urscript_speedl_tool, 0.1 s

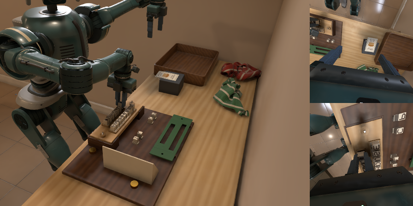R -109 614 908, -6 100 -5, 92 4 -39, 17. L 24 380 1169, 0 100 0, 38 0 92, 110. Base. Camera 715, 3 55 83, 100 -6 0

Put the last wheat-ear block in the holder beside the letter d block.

speedl(in_tool([0.010, 0.013, 0.014, 0.00, 0.00, 0.00]), a=5) # right
rq_move(255) # right
speedl(in_tool([0.000, 0.000, 0.000, 0.00, 0.00, 0.00]), a=5) # left
rq_move(0) # left
set_base([0.000, 0.000, 0.00])
